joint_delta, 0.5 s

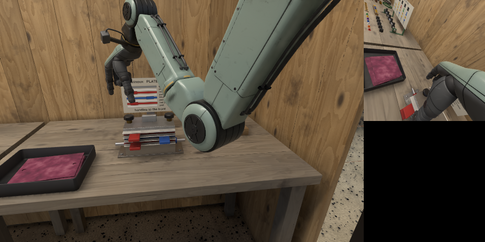R joints 31 20 116 3 -99 -3, 574 -259 1097, 0 0 -100, 90 -44 0, 83, tips 19 -13 148, 19 125 148, 8 53 89, -13 49 80. Torso joints 763. Base. Camera 158 280 1261, 32 -87 -37, -94 -35 0

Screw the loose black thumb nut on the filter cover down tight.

done
